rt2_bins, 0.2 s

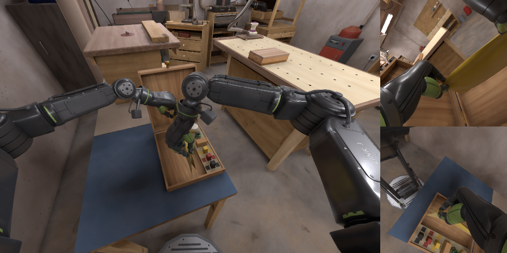R 370 3 186, -6 -33 -94, -34 90 -29, 0, tips 15 37 125, 17 50 125, 6 45 63, -10 43 56, -22 42 51. L 572 64 180, 22 -21 -95, -25 93 -27, 0, tips 15 -38 124, 17 -52 124, 6 -45 62, -10 -43 56, -22 -42 51. Base. Camera 105 -1 580, 70 -1 -71, -2 -100 0

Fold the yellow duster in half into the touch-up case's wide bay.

0 140 108 127 121 128 129 255 128 128 128 128 128 128 128 128 128 128 128 128 128 128 128 139 109 126 122 122 128 255 128 128 128 128 129 128 128 128 128 128 128 128 128 128 128 128 128 128
